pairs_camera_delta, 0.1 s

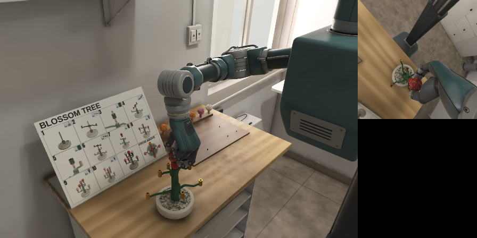R -8 104 789, -43 66 62, 72 66 -21, 36, tips 15 20 124, 23 71 125, 6 71 126, -10 42 59, -22 41 54. Camera 703, 1 -87 -50

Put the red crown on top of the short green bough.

position x=-2 y=+2 z=-1 rotation rx=-0.7 ry=+26.1 rz=+15.7 grip=-15 thumb thumb_x=+1 thumb_y=+7 thumb_z=-1 index index_x=+0 index_y=-3 index_z=-1 middle middle_x=+0 middle_y=-3 middle_z=-1 ring ring_x=+0 ring_y=-1 ring_z=+0 little little_x=+1 little_y=+0 little_z=+0
